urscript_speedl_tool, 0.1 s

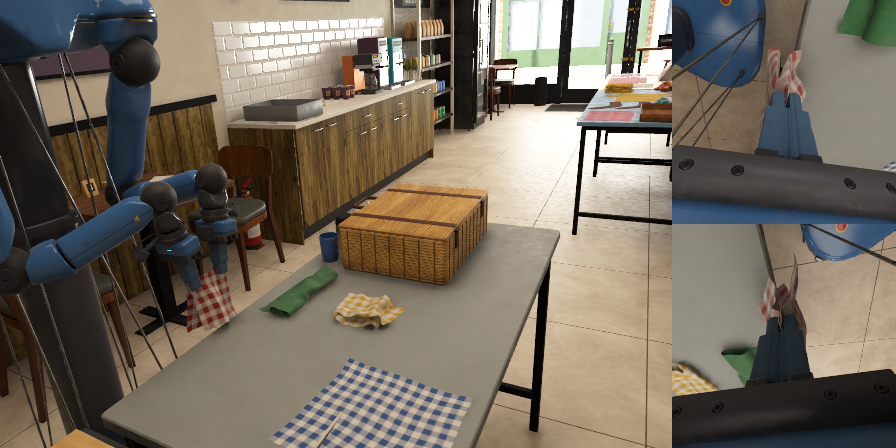R -376 523 1087, 14 98 10, -86 7 50, 3. L -329 523 1169, -1 98 -18, 87 -8 -50, 3. Base. Camera 1451, -3 34 94, 100 7 0

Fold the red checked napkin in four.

speedl(in_tool([0.008, 0.053, 0.022, 0.00, 0.00, 0.00]), a=5) # right
rq_move(255) # right
speedl(in_tool([0.003, -0.051, 0.021, 0.00, 0.00, 0.00]), a=5) # left
rq_move(244) # left
set_base([0.000, 0.000, 0.00])
